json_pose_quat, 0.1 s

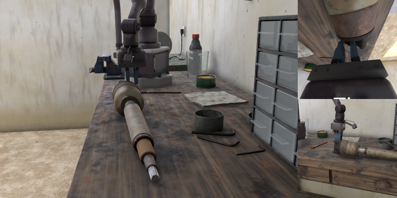R 134 -407 980, -5 7 -100, -83 -56 1, 17. Camera 626 -1290 1169, -42 87 -25, 90 43 -2
{"arm": {"position": [0.134, -0.407, 0.980], "rotation": [0.017, -0.882, 0.469, 0.038], "gripper": 0.017}}

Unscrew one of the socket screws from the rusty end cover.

{"arm": {"position": [0.134, -0.405, 0.979], "rotation": [-0.002, -0.883, 0.467, 0.050]}}
